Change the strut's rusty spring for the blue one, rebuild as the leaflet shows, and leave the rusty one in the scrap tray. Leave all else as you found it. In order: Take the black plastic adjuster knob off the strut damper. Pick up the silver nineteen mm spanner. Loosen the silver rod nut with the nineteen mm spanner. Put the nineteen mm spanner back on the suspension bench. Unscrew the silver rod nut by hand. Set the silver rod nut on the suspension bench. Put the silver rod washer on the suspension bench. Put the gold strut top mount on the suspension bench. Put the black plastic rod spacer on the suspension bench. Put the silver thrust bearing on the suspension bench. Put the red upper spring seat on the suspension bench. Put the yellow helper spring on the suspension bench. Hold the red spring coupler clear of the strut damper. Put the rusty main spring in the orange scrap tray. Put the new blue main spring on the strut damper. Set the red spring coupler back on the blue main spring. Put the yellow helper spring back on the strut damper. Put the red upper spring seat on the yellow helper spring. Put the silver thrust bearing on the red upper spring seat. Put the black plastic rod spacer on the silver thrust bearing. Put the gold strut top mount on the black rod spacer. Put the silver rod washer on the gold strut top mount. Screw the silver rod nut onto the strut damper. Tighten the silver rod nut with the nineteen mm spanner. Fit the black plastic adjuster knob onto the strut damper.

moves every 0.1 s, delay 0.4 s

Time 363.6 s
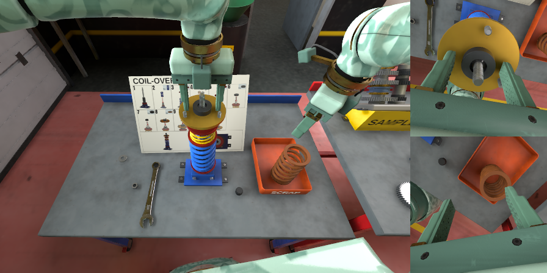C553 R561585321492599507564500577070e626523278 L499573325500600500600500500061e436510292 E490553

L485474502
L472486504
L460494507
L453504508500500500490
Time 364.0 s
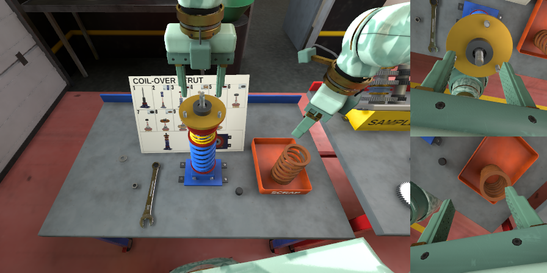C553 R561585321492599507564500577070e626523278 L498562325500600500600500500061e436505290 E490553

L452514509
L455524508
L458532508
L461537507
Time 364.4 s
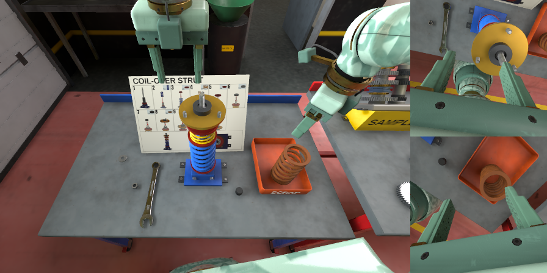C553 R561585321492599507564500577070e626523278 L482557328500600500600500500060e423502287 E490553

L463540506
L466541506
L467543506
L469544506
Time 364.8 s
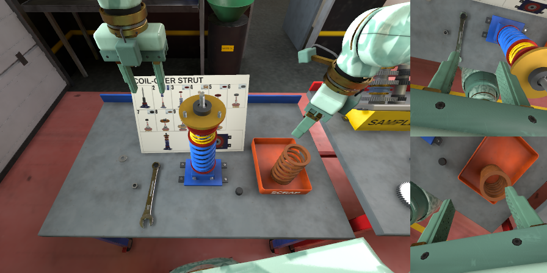C553 R561585321492599507564500577070e626523278 L464570331500600500600500500051e409512285 E490553

L469545505
L470544505
L471544505
L472545505
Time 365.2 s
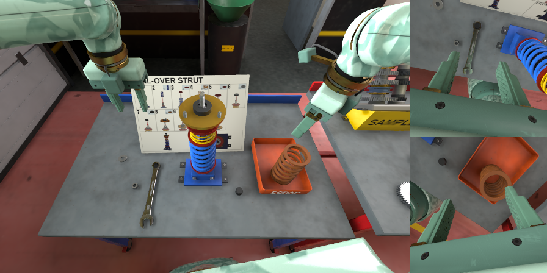C553 R561585321492599507564500577070e626523278 L452586334500600500600500500051e402521284 E490553

L471545505
L471546505
L471545505
L471545506
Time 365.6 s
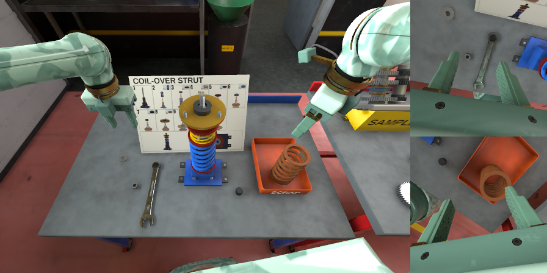C553 R561585321492599507564500577070e626523278 L439606336500600500600500500051e396533282 E490553

L472544506
L476541505
L484533503
L492528502
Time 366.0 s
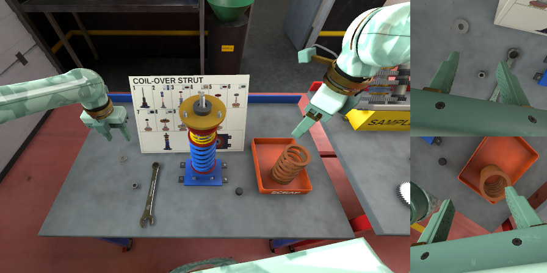C553 R561585321492599507564500577070e626523278 L425628338500600499600500500051e393549279 E490553

L497524501
L499518501
L500508501
hold
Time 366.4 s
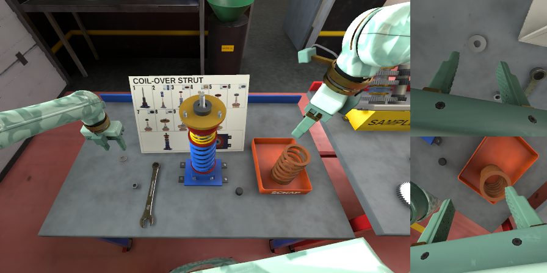C553 R561585321492599507564500577070e627523278 L418642340500600500600500500051e395556278 E490553

hold
hold
hold
L500508499
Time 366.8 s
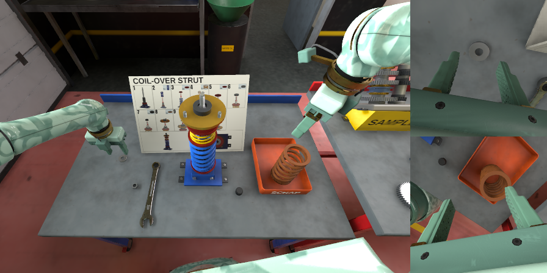C553 R561585321492599507564500577070e626523278 L417648340500600500600500500051e398561279 E490553

L500516499
L501519499
L501517500
L500515500
L500513499
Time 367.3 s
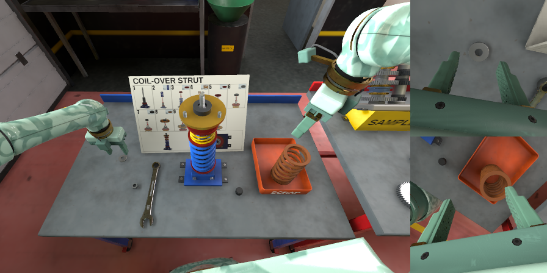C553 R561585321492599507564500577070e626523279 L417649340500600500600500500051e398562279 E490553

L500508499
hold
hold
L500499500500500500460
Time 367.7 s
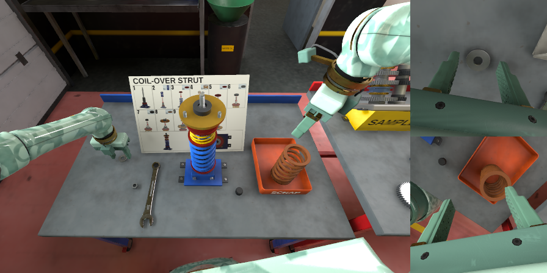C553 R561585321492599507564500577070e626523279 L417658340500600500600500500051e403567279 E490553

L500500500500500500460
L500500500500500500460
hold
hold
hold
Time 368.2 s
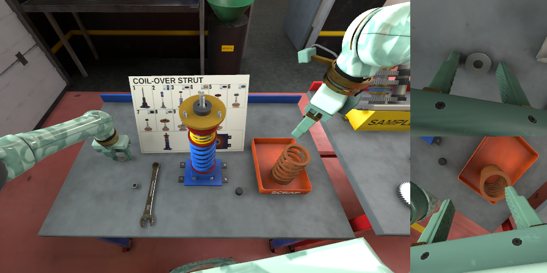C553 R561585321492599507564500577070e626523278 L417659340500600500600500500051e404568279 E490553

L500499499500500500490
L500499499500500500490
L500498500500500500490
L500488500
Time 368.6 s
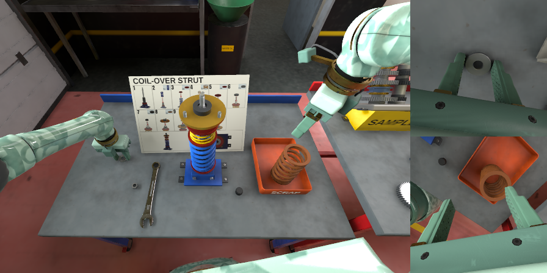C553 R561585321492599507564500577070e626523279 L417659340500600500600500500033e404568279 E490553

L501475500e487482500
L505462499e482474500
L510452497e482470499
L517449496e485470499
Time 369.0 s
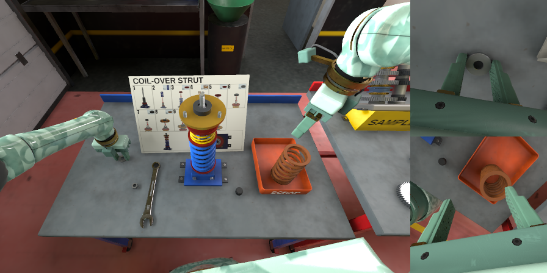C553 R561585321492599507564500577070e626523278 L417659340500600500600500500033e404568279 E490553

L523449495e490471501
L526451494e495473503
L526451495e498472504
L526451495e501472505
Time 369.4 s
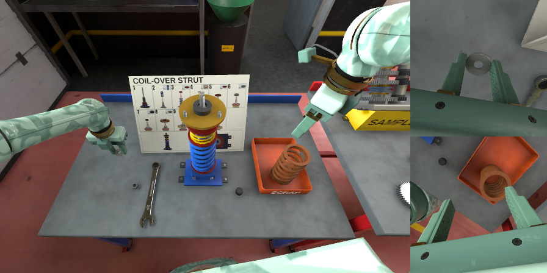C553 R561585321492599507564500577070e626523278 L420642339500600501600500500033e395555279 E490553

L527451494e503471505
L527450494
L527451494
L529452494
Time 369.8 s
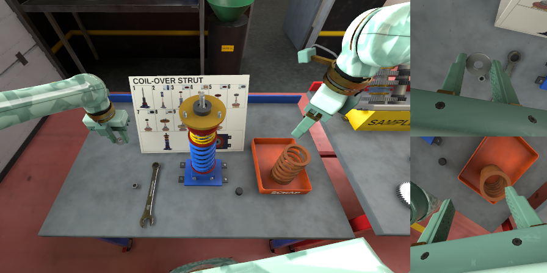C553 R561585321492599507564500577070e626523279 L430624338500600501600500500033e393546279 E490553

L530452494
L532453494
L533455494
L535457493
